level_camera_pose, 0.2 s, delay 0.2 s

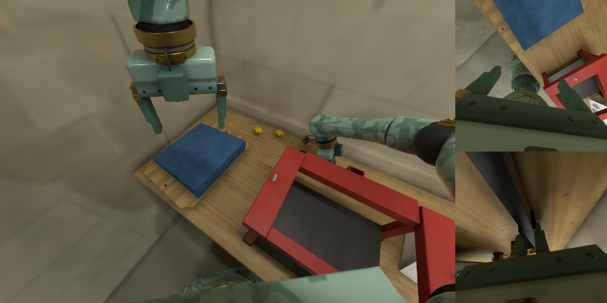R 439 545 349, 47 82 -34, 59 0 81, 14. L -73 198 227, 0 100 0, 99 0 11, 110. Base. Camera 564, 0 78 62, 100 0 0
R610636337547582466559500581014 L482550307500600500599500511110 B500500500

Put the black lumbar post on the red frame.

R610636337547582466559500581000
